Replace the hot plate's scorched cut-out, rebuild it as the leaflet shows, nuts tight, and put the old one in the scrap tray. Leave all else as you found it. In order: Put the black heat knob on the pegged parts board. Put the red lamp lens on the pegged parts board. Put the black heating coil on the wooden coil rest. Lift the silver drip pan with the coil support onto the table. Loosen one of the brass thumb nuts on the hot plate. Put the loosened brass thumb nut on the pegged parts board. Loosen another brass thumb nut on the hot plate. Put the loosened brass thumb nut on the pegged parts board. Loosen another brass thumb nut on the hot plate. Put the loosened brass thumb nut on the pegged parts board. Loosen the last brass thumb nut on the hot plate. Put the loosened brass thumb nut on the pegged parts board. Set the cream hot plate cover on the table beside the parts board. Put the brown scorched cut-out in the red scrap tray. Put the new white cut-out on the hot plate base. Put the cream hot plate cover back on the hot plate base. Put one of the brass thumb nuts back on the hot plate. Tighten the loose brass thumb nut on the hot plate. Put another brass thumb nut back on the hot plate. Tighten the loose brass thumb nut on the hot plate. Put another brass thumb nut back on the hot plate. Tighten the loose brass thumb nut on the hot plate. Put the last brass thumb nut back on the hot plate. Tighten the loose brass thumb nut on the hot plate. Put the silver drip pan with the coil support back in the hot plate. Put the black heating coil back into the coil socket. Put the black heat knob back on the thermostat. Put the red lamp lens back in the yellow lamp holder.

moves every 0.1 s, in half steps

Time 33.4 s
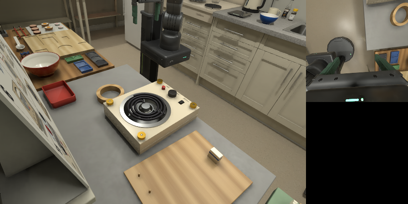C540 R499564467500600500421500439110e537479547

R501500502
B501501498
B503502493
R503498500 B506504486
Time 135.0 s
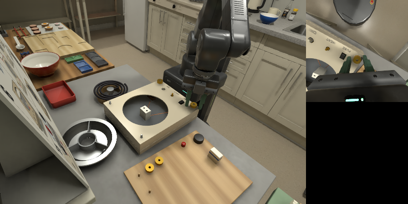C540 R547605371500600500597500475036e566485437

hold
hold
R501498502500508500500
R501498502500548500500
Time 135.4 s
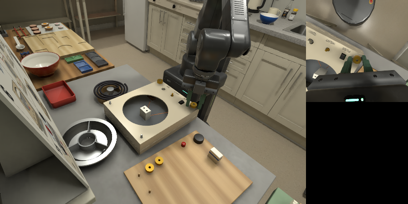C540 R547605371500600500595500468031e566485437

R498498501500590500500
R498498501500610500500
R500498503500614500500
R501500502500614500500
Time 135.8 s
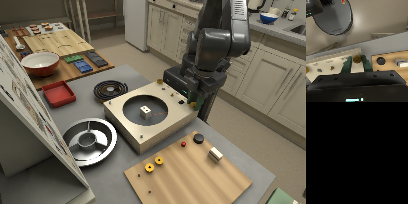C540 R547605371500600500542500409031e566485437

R500500503500614500500
R498500501500616500500
R498498501500616500500
R501498502500614500500
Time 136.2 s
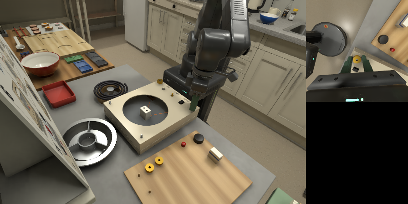C540 R547605371500600500459500409031e566485437

R501498502500614500500
R500498503500616500500
R498500501500616500500
R500500503500614500500
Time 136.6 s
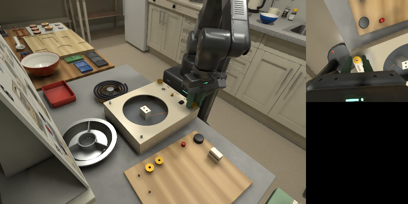C540 R547605371500600500404500471031e566485437

R500500503500614500500
R500498503500614500500
R500498500500614500500
R500498500500616500500
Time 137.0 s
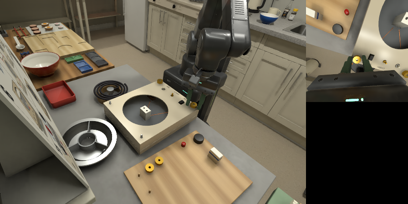C540 R547605371500600500415500553031e566485437

R500500503499616498500
R500500503499614498500
R500498503500614500500
R500498500500616500500
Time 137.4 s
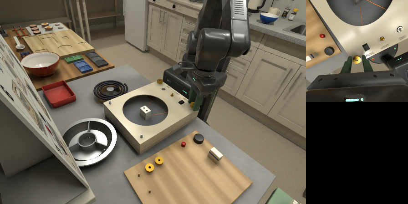C540 R547605371500600500485500599031e566485437

R500498500500608500469
R500500503500566500500
R500500503500524500500
hold
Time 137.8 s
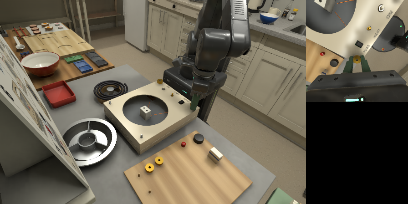C540 R547605371500600500526500597022e566485437

hold
hold
R500498503500452500500
R500498503500404500500
R500498503500386500500
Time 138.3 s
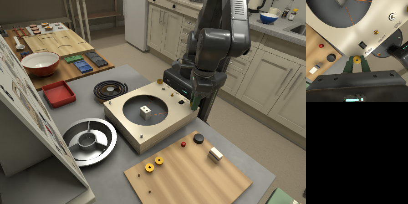C540 R547605371500600500502500600022e566485437

R500498503500386500500
R500498503500386500500
R500498503500386500500
R500498503500384500500
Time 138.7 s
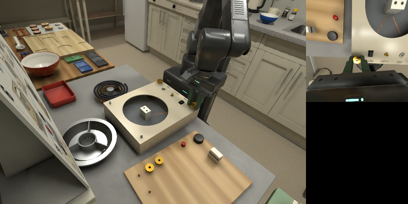C540 R547605371500600500420500559022e566485437

R500500503500384500500
R500500503500386500500
R500500503500386500500
R500500503500384500500
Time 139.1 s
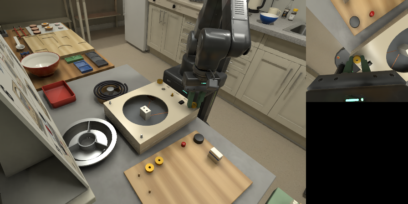C540 R547605371500600500402500478022e566485437

R500500503500384500500
R500500503500386500500
R500500503500386500500
R500500503500384500500
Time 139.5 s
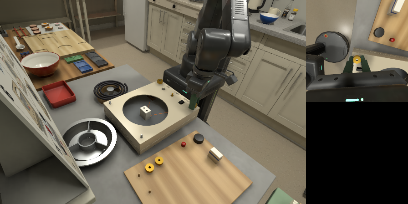C540 R547605371500600500444500417022e566485437

R500500503500384500500
R500500503500386500500
R500500503500386500500
R500500503500384500500
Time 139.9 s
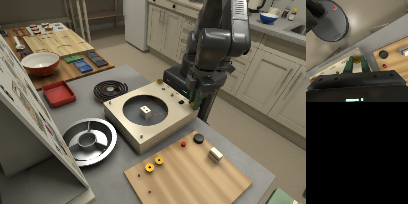C540 R547605371500600500536500407022e566485437

R500500503500384500500
R500500503500386500500
R500500503500394500515
R500500503500432500509
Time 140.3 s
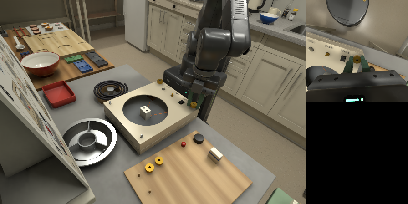C540 R547605371500600500589500455022e566485437

hold
R500500503500496500500
hold
hold
